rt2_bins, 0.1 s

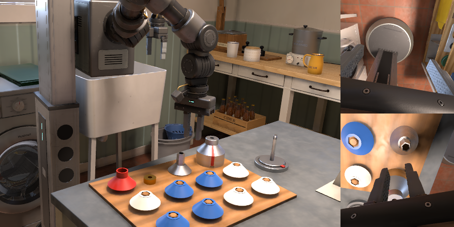R 115 -599 128, 0 0 -100, -50 87 0, 28. L 316 -17 263, 0 0 -100, 0 -100 0, 110. Base. Camera -537 -1473 536, 52 80 -30, 85 -53 6

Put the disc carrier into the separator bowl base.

0 123 130 122 128 128 128 162 128 128 128 128 128 128 0 128 128 128
